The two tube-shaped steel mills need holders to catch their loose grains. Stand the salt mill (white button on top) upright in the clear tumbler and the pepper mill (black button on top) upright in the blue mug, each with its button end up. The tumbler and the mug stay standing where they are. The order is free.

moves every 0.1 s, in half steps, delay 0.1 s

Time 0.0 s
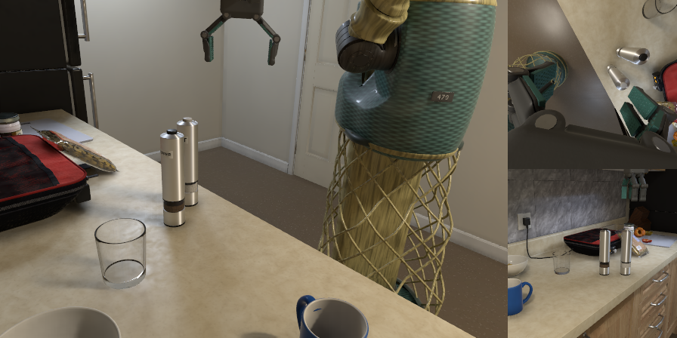C522 R496526448500600500400500502112e604419470

hold
R498510511494502501500
R493526528482506503500
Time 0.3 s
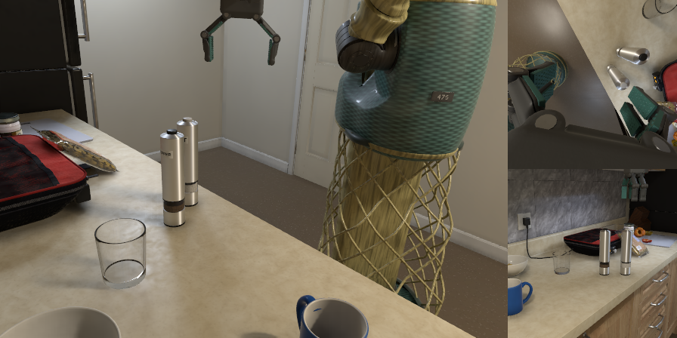C522 R496526448500600499400500502112e604419470

R487536539474510505500
R486538543470510505500
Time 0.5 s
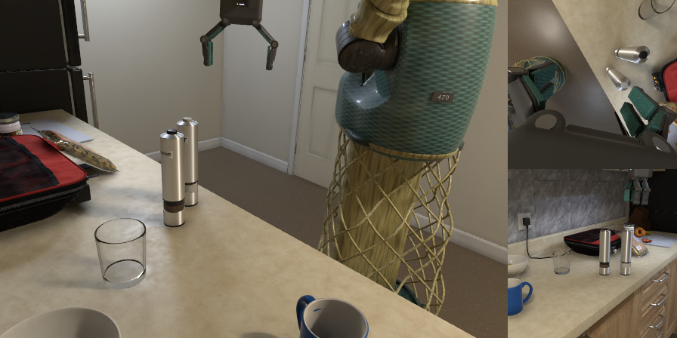C522 R495530452498600491400499505112e602417472

R485540539470510505500e437450565
R482542536470512505500
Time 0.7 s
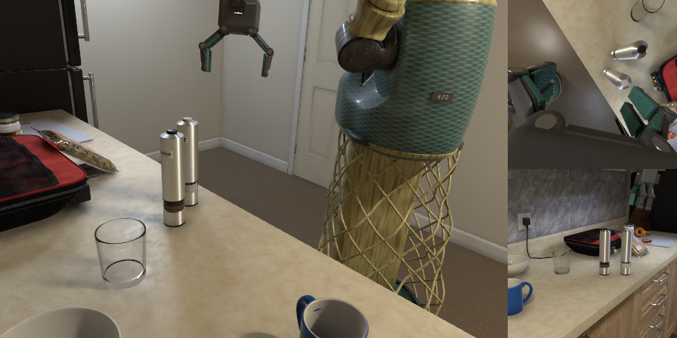C522 R493534456496598480400497509112e598412478

R477544531470510505500e415462560
R475544529470510505500e421480533
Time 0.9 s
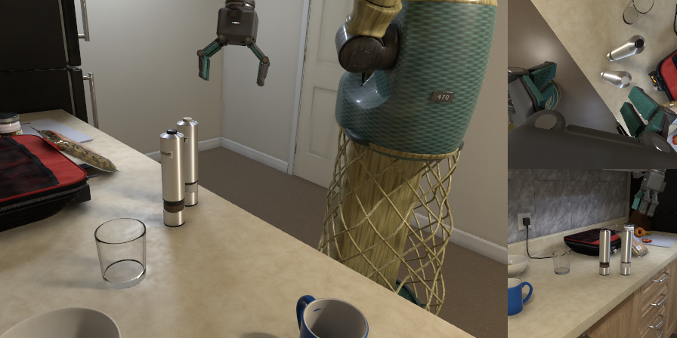C522 R491539460493595470401497514112e589406486

R474544527470510505500e426498507
R474544523470510505500e428512485
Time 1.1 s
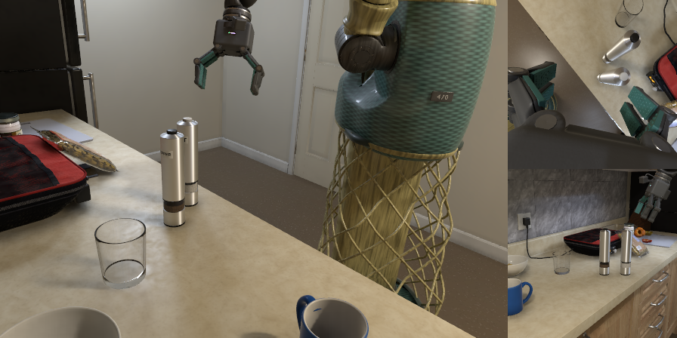C522 R488544463490591460402497518112e580404490

R471544522471512507500e416516485
R467544518471512507500e396512501
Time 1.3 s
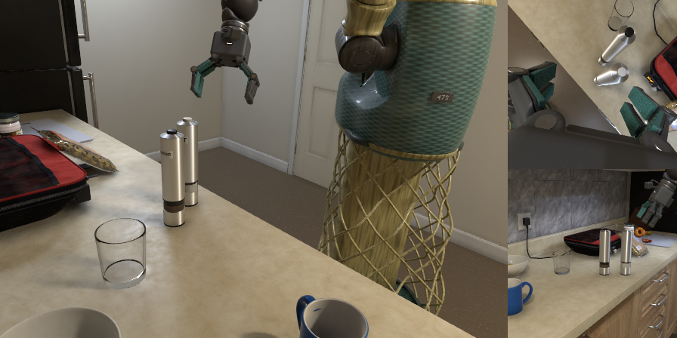C522 R486549466486586451403497522112e571405489

R465544519470510505500e385518507
R464544517470510505500
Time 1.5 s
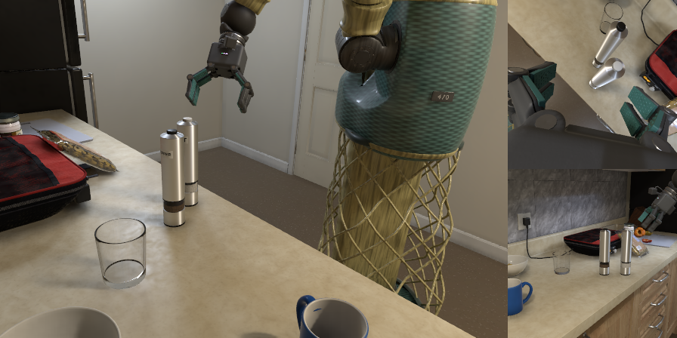C522 R482554468482580442404497527112e560406489

R468542514472510505500
R470538512475510507500
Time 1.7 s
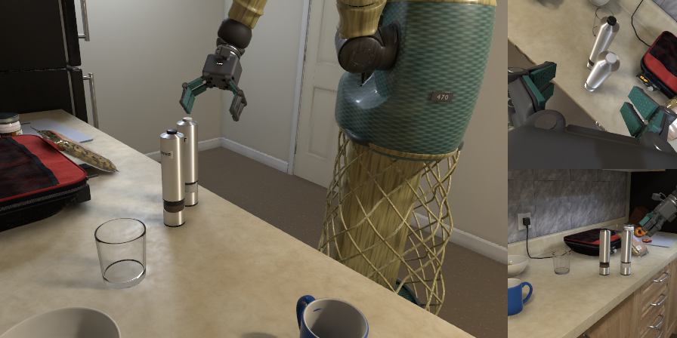C522 R478559470478573435405499531112e547409489

R479526510481508506500
R492510503
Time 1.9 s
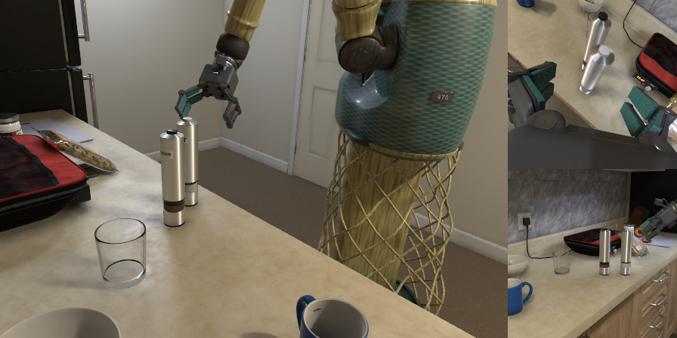C522 R475563471474566430406500534112e535414490

hold
hold
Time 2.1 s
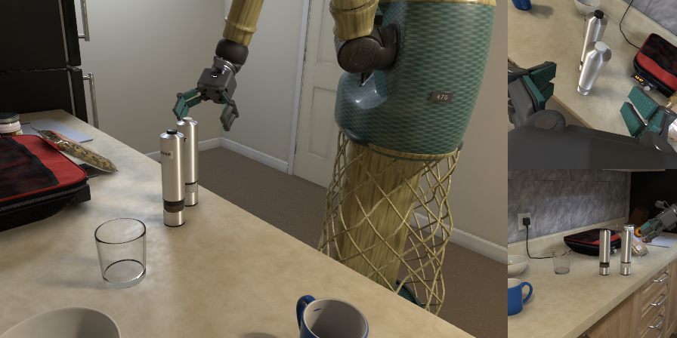C522 R474564471473564428406500535112e531415490

hold
R498500502
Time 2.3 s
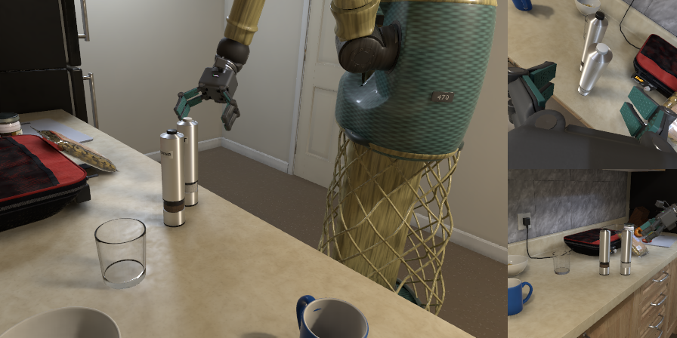C522 R474564471473564428406500535112e531415490

R497504496
R495512474
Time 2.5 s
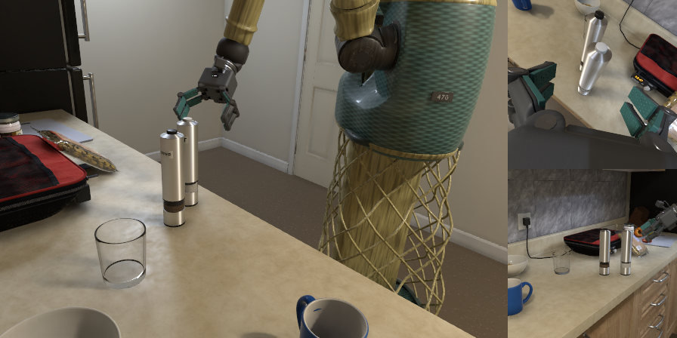C522 R474564471473564428406500535112e531415490

R489520453
R485526440
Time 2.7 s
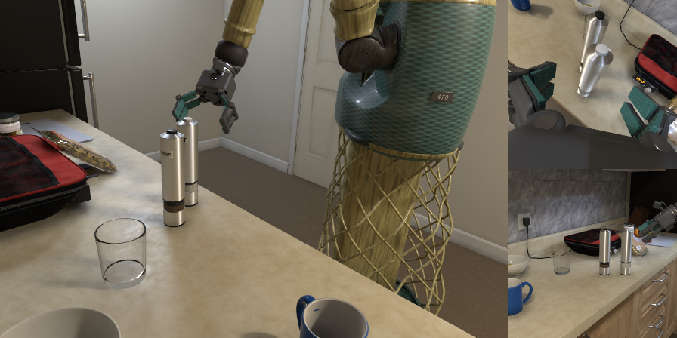C522 R473566468473564428406500535112e530416489

R483528438
R486522448
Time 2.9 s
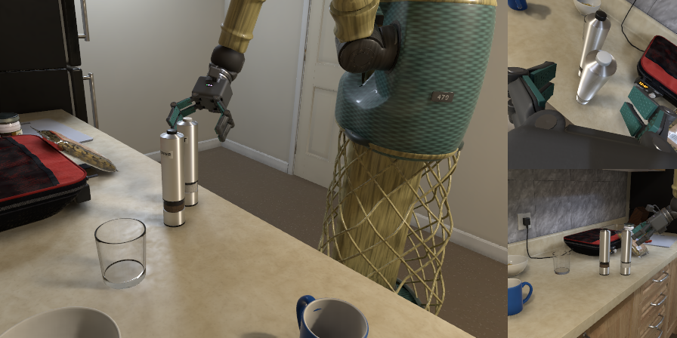C522 R471569461473565428406500535112e529419485

R490516459
R495512472
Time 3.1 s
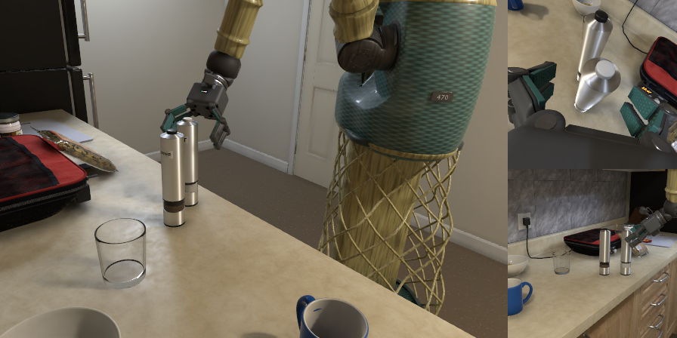C522 R469571455473565428406500535112e528422482

R497508484500500500460
R499504492500500500460
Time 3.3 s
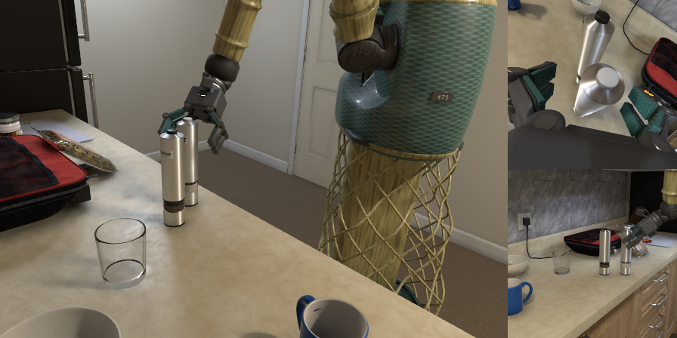C522 R469573453473565429406500535112e528423480

R499500496500500500460
R502498500500500500460
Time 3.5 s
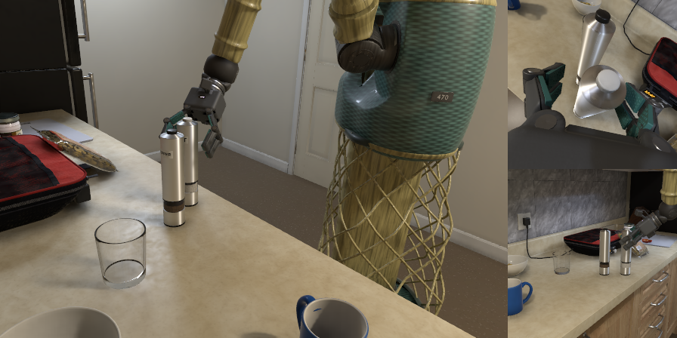C522 R468573452473565429406500535081e527424480

R502498500500500500460
R500498500500500500460
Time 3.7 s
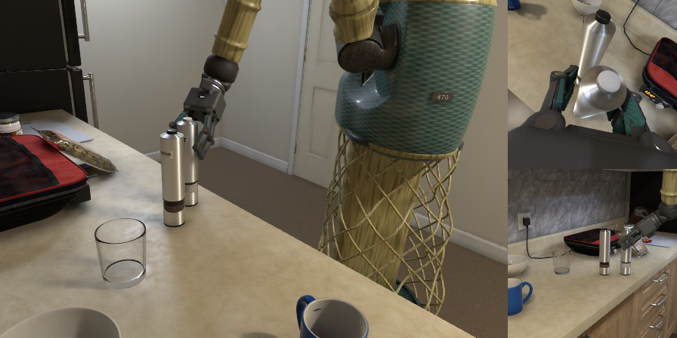C522 R468573452473565429406500535048e527424480

R500500500498500500490
R500500500498500500490
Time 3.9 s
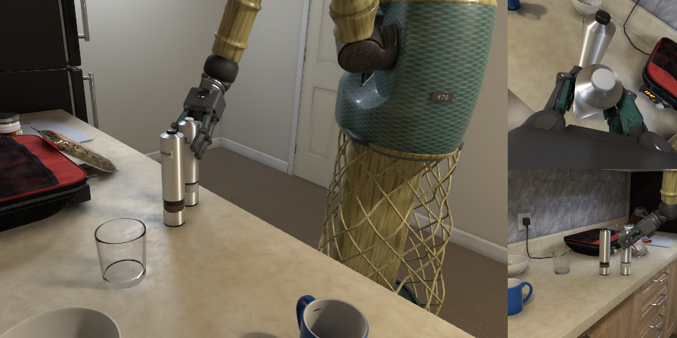C522 R468573452473565429406500535046e527424480

R502500500500500500490
hold
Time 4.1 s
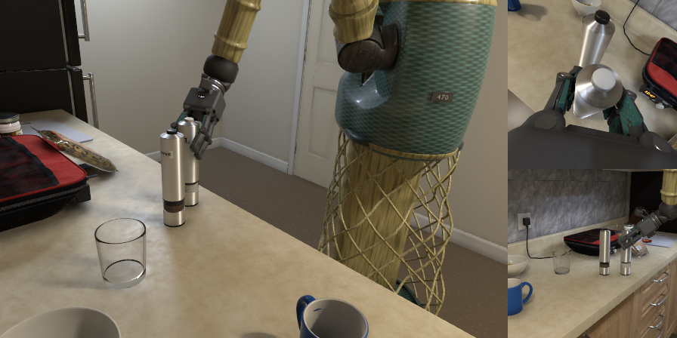C522 R468573452473564428406500535046e527424480

hold
hold
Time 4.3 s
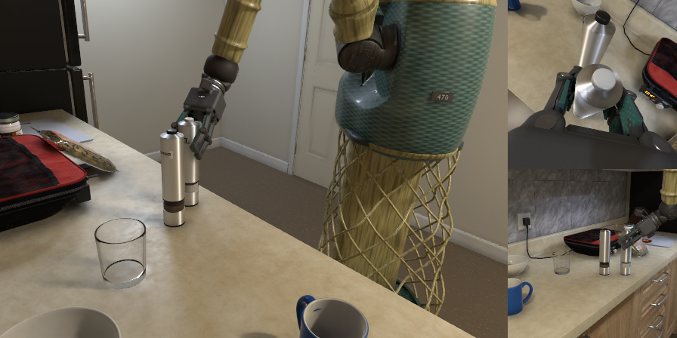C522 R468573452473564428406500535046e527424480

R500474502
R500444502
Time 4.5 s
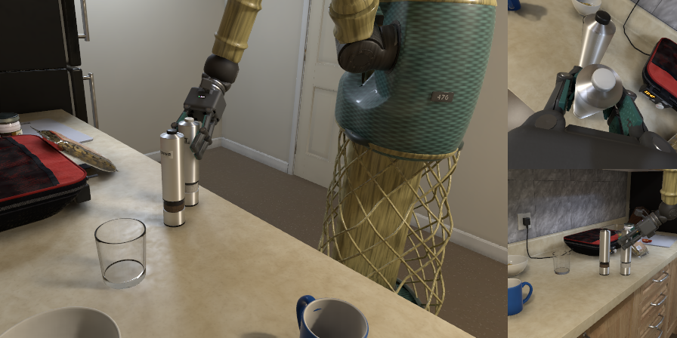C522 R469573452473565428406500535046e527424480

R504414501500506500500
R508396501500512502500e591434544
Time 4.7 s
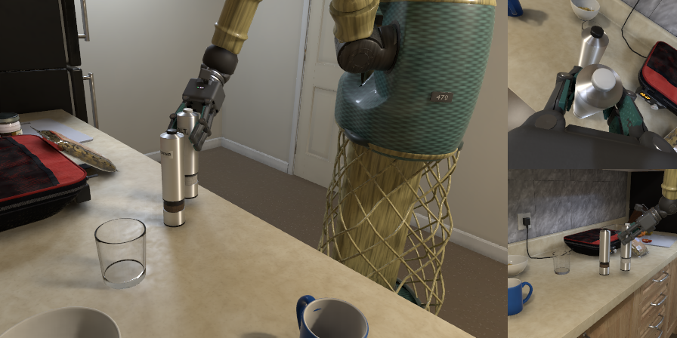C522 R468566452473565429407501536046e531419483

R522392498500516502500e616434544
R539402491500520500500e631444539
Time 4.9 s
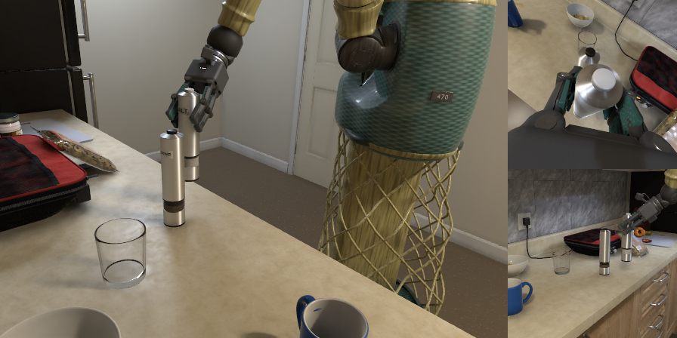C522 R469554452469565430409500541046e541412488

R563434480500522500500e640468507
R583466466498520500500e642492476
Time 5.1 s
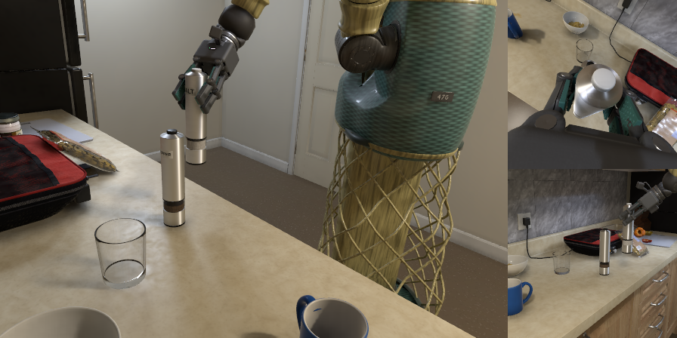C522 R474544450464565433412500548046e555405493

R572488438498520500500
R543496411500522500500
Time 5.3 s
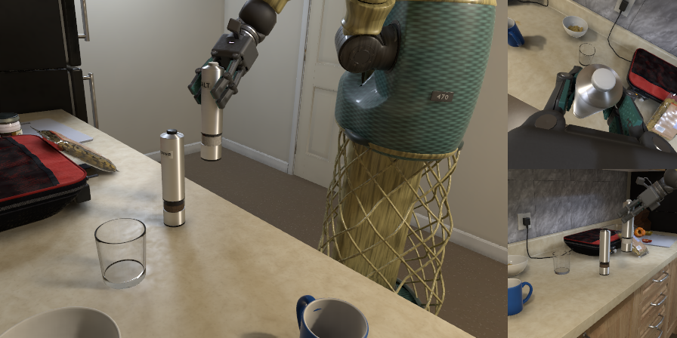C522 R483542446458564436416500555046e571404490

R509500397502522500500
R489500396500520500500
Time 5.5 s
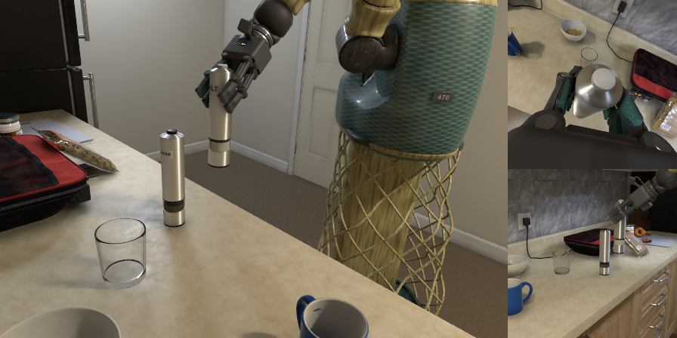C522 R487542435452564440421500562046e584407483

R479498396498520500500e531538446
R477496396500520500500e525540447
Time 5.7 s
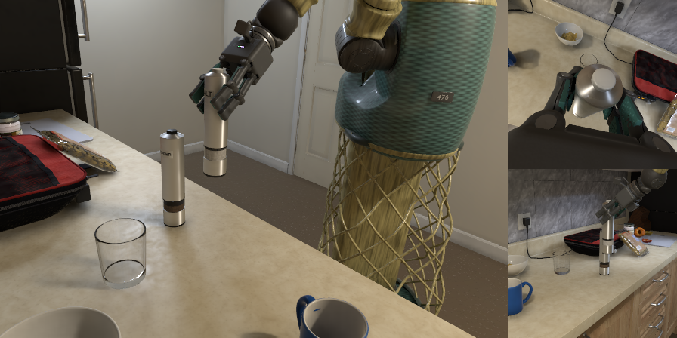C522 R484542424448564444427500568046e589411477

R477494394500520500500e521542447
R477494394498520500500
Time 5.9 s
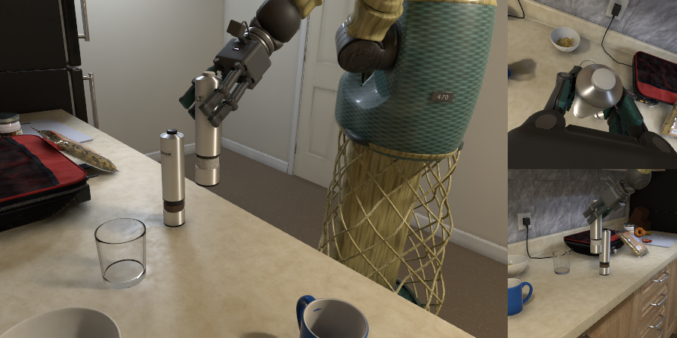C522 R482542412444565449432500574046e592416471

R473496397498522500500
R469496398500522500500
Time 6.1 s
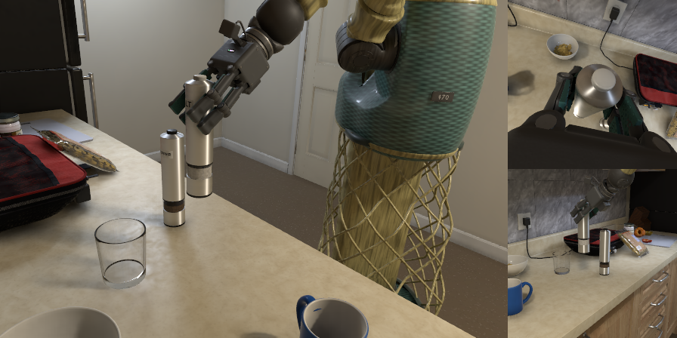C522 R479542400440565453438500579046e593420466

R454498407500520500500
R433498425498520500500
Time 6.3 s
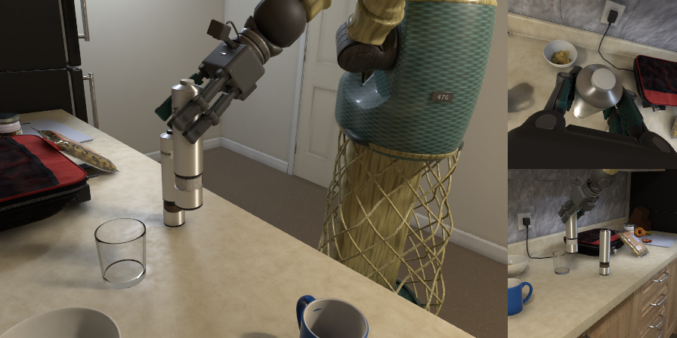C522 R476542389436565459445500584046e593425460

R413500457498520502500
R404502487500518502500
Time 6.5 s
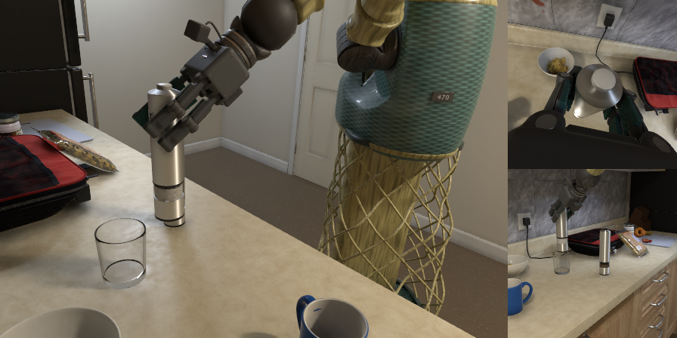C522 R468543381433565464452500588046e589430455

R418500505498514502500
R438496515498512500500
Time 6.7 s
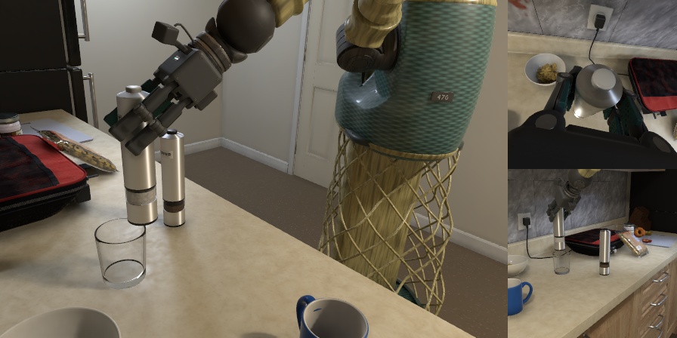C522 R458544381431565469458500591046e583434451

R466494512
R489494506500502502500
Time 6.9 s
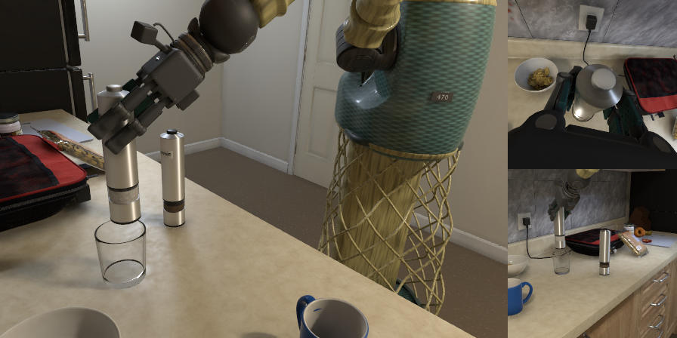C522 R452544382430565471462501592046e578436449

hold
hold
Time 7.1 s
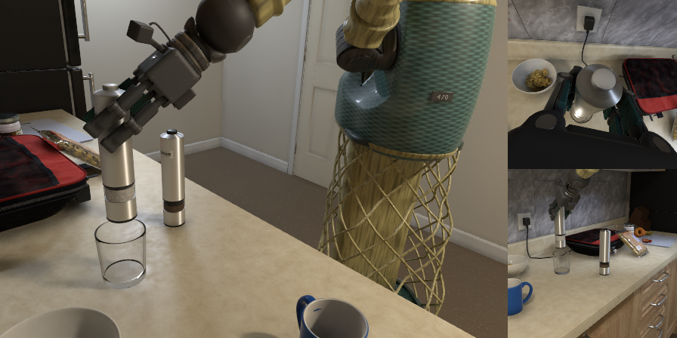C522 R451544382429565471462500593046e578436449

hold
hold
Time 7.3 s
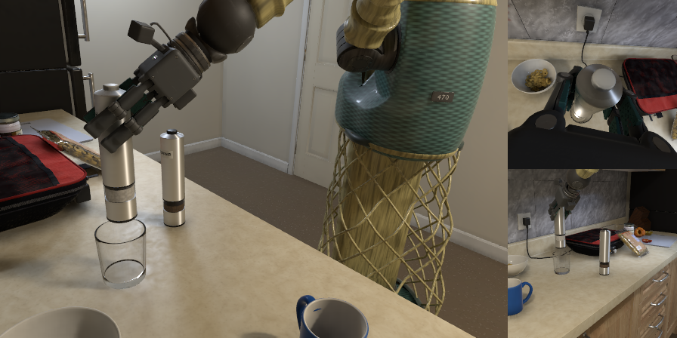C522 R451543382429564471462500593046e578437448

R501496504
R501494504
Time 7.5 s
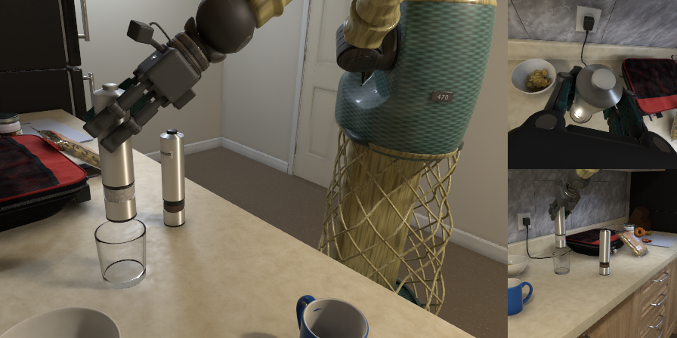C522 R451543382429564471462500593046e578437449

hold
hold
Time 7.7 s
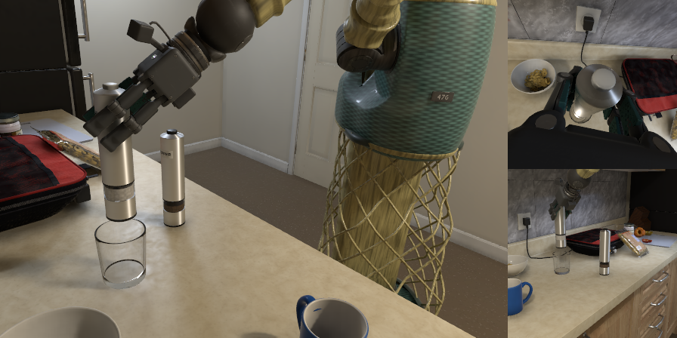C522 R451543383429564471462500593046e578437449

hold
R500520500
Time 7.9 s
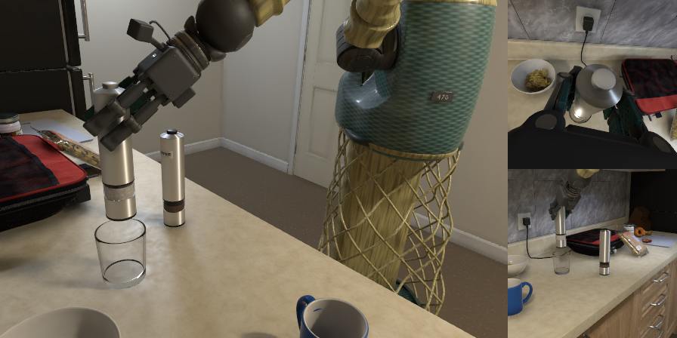C522 R451543383429564471462500593046e578436449

R496542503
R496560501
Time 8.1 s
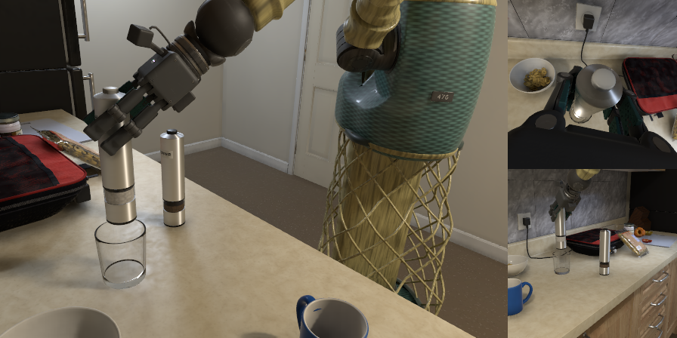C522 R451546383429564471462500593046e578438448

R498568500
R500566500
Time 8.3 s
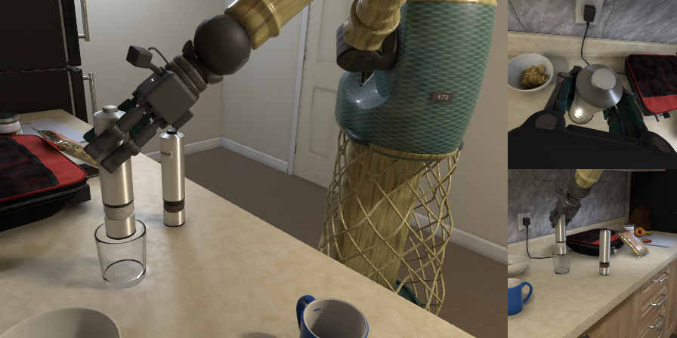C522 R450554383429564471462500593046e577442444

R502558502
R502548502
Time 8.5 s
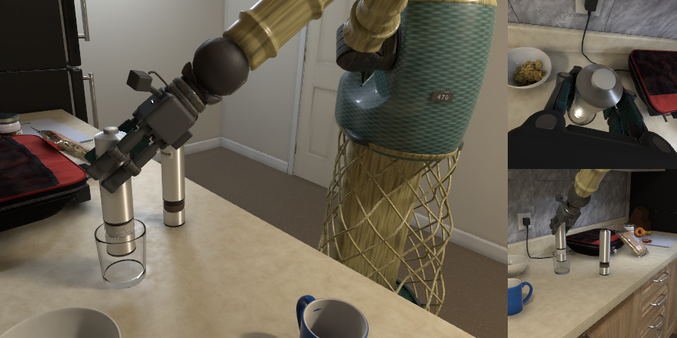C522 R450561383429564471462500593046e578448440

R502540502
R502528500
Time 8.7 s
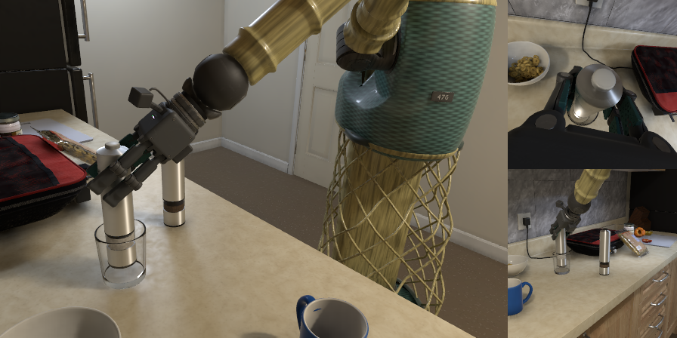C522 R450566383429564471462500593046e578453437

R502518500
R502510502
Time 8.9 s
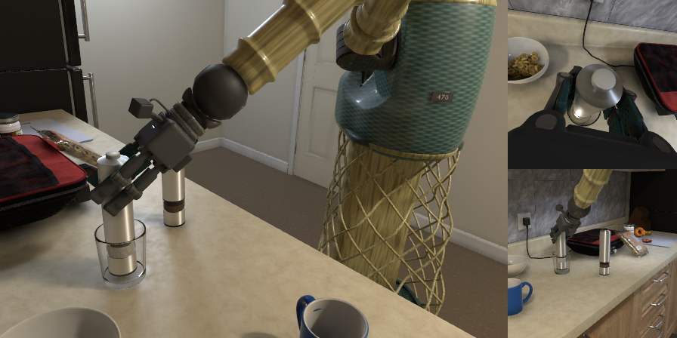C522 R450569383429564471462500593046e578456435

R502506502498500500540
R502502502498500500540
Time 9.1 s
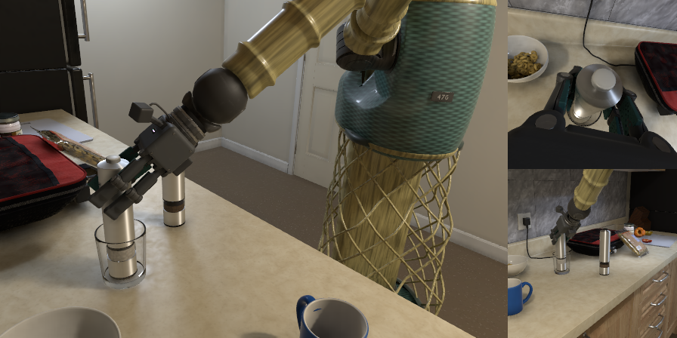C522 R450571383429564471462500593046e578457435

R502500502500500500540
R502500500502500500540
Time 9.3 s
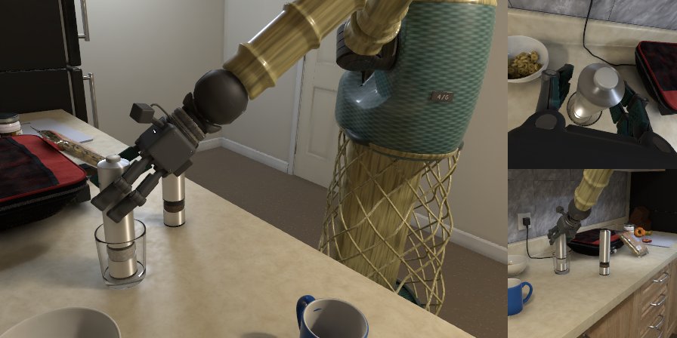C522 R450571383429564471462501593084e578458434

R500500500500500500522
hold
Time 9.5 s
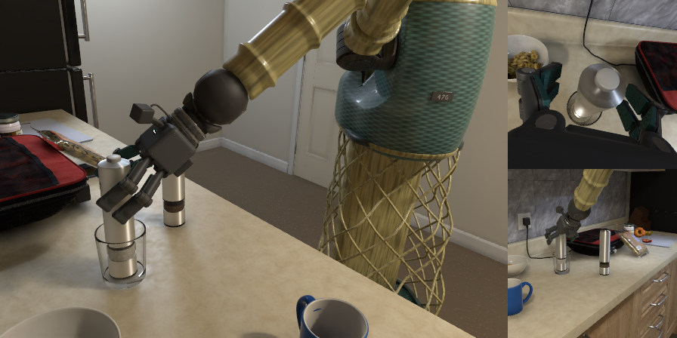C522 R450571383429564471462500593110e578458434

hold
hold
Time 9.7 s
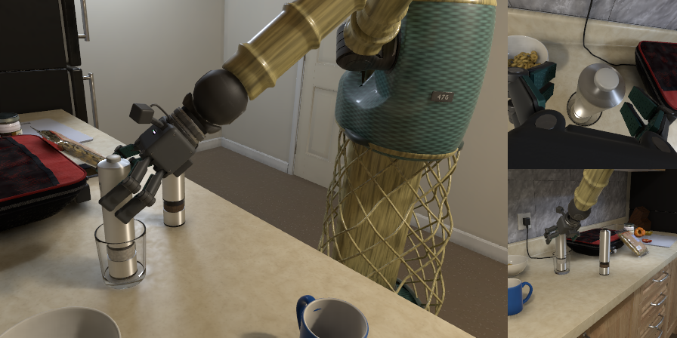C522 R450571383429564471462501593112e578458434

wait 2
R504498499
hold
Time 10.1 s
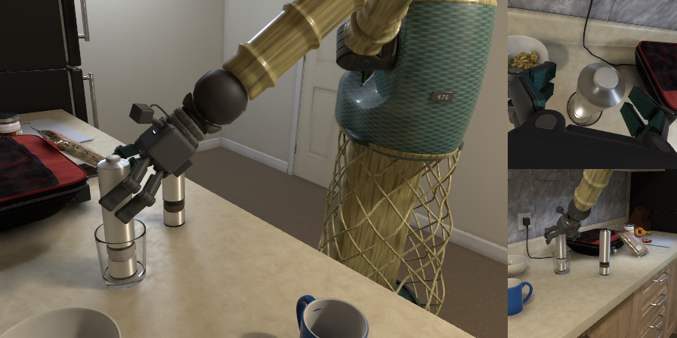C522 R450571383429564471462501593112e578458434

R502500500
hold
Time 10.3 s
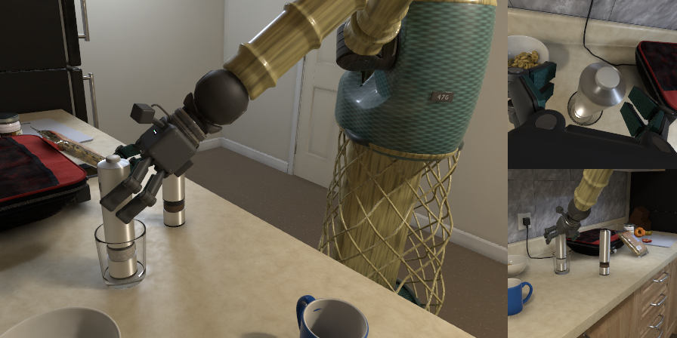C522 R450571383429564471462501593112e578458434

hold
R526494511
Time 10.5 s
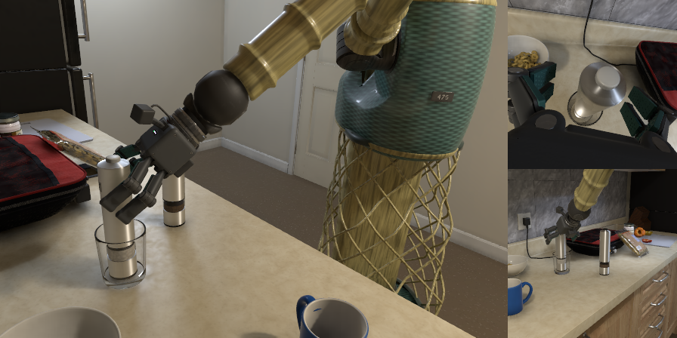C522 R450571383429564471462501593112e578458434

R553488523502502498500
R573482531502506491500
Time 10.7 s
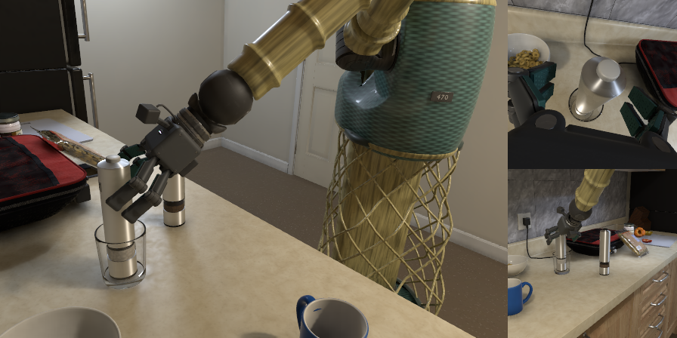C522 R454571384429564471462501593112e580457435

R585482539503512485500
R584484546504516479500
